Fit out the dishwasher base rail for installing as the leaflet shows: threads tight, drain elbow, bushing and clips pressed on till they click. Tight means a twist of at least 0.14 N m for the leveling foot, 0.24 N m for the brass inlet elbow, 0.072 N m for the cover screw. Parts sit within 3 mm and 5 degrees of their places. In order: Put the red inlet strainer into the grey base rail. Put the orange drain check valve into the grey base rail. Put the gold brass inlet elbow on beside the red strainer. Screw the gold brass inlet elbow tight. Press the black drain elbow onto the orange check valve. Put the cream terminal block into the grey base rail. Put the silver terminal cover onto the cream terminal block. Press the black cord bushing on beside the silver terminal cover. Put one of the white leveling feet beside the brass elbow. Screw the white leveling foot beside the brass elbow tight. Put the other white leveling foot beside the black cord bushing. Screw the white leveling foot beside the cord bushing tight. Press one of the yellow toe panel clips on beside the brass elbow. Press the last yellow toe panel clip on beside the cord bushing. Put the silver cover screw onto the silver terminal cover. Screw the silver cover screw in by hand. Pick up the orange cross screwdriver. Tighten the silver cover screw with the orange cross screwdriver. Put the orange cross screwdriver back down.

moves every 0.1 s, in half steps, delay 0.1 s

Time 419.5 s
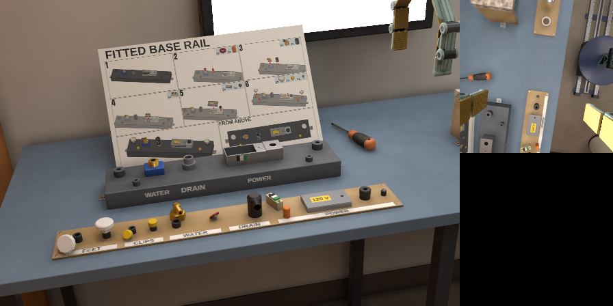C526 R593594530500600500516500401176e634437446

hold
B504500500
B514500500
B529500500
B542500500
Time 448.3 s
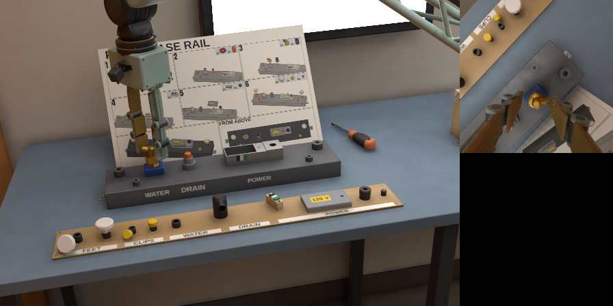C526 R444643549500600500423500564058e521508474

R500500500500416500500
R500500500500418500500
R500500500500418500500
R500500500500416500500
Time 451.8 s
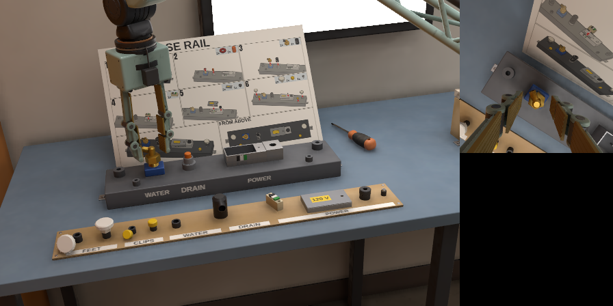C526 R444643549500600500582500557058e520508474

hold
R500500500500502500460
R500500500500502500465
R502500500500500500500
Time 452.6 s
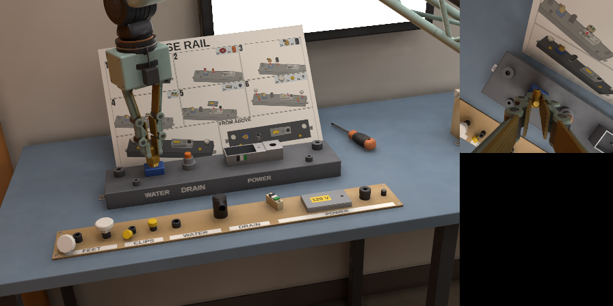C526 R444642549500600500582500557015e521508474

R500502500500552500500
R500502502500576500500
R500502502500584500500
R500502500500584500500
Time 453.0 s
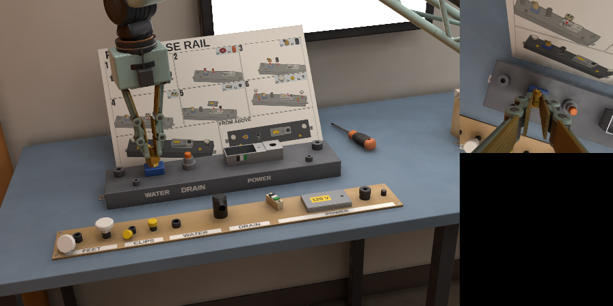C526 R444642549500600500596500527015e521508474

R500502500500584500500
R500502500500582500500
R500502500500582500500
R500502500500584500500
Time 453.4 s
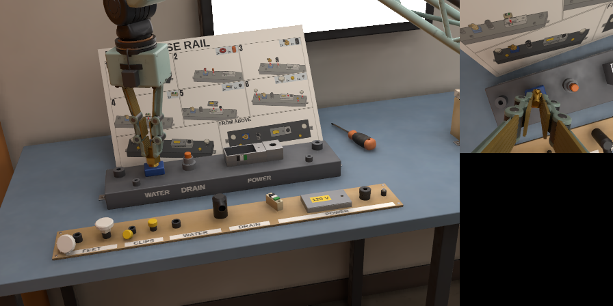C526 R444642549500600500594500466015e521508474

R500502500500584500500
R500502500500584500500
R500502500500584500500
R500502500500584500500
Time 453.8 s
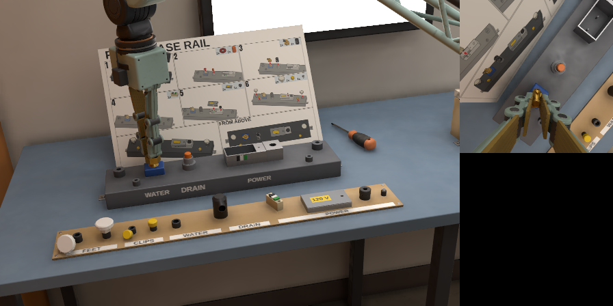C526 R444642549500600500556500417015e520508474

R502502500500584500500
R502502500500584500500
R500502500500584500500
R500502500500582500500
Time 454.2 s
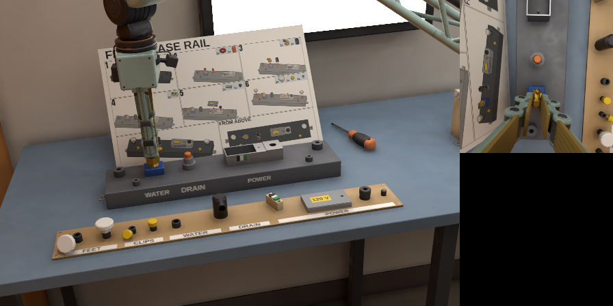C526 R444642549500600500497500400015e521508474

R500502500500582500500
R500502500500584500500
R500502500500584500500
R500502498500584500500
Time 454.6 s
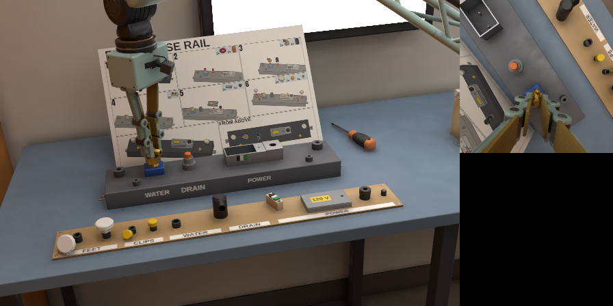C526 R444643549500600500439500420015e521508474

R500502498500584500500
R500502498500584500500
R500502500500584500500
R500502500500584500500
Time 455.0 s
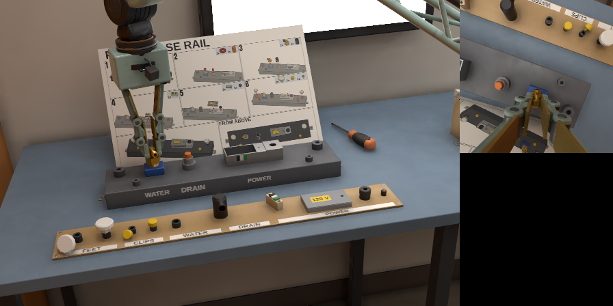C526 R444643549500600500404500471015e521508474

R500502498500584500500
R500502498500582500500
R500502498500582500500
R500502500500584500500
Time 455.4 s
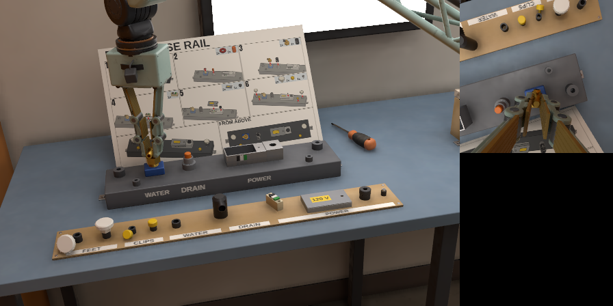C526 R444643549500600500405500533015e521508474

R498502500500584500500
R498502500500584500500
R498502500500584500500
R498502500500584500500
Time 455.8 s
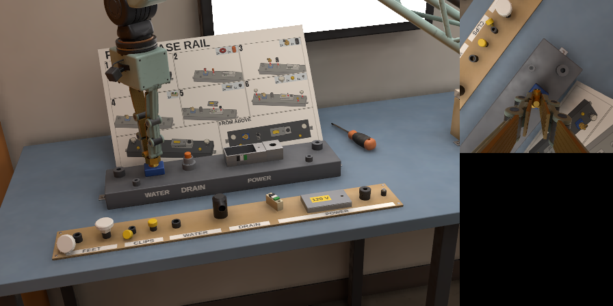C526 R444643549500600500442500582015e521508474

R498502500500584500500
R498502500500584500500
R498502500500584500500
R498502500500582500500
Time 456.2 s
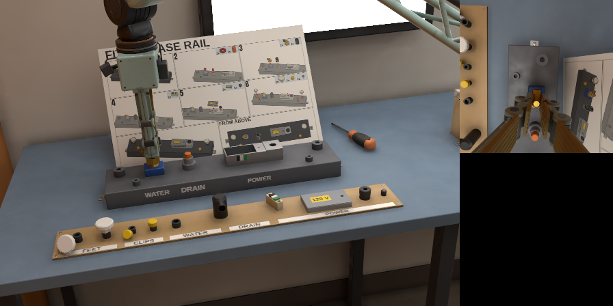C526 R444643549500600500502500600015e521508474

R498502500500576500540
R498502500500548500540
R500502500500518500540
R500502500500502500531
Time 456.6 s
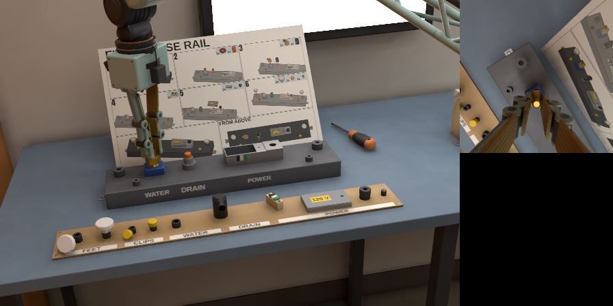C526 R444643549500600500551500586026e520508474

hold
hold
hold
hold
R500500500500466500500
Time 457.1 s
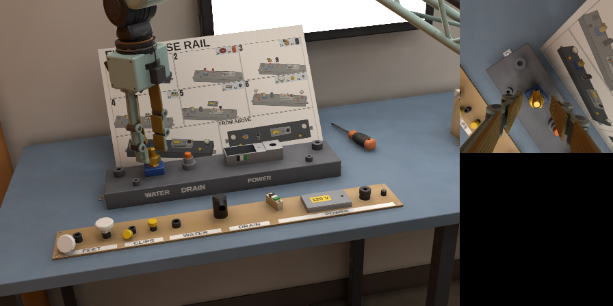C526 R444643549500600500552500586058e520508474

R500500500500430500500
R500500500500416500500
R500500500500416500500
R500500500500416500500
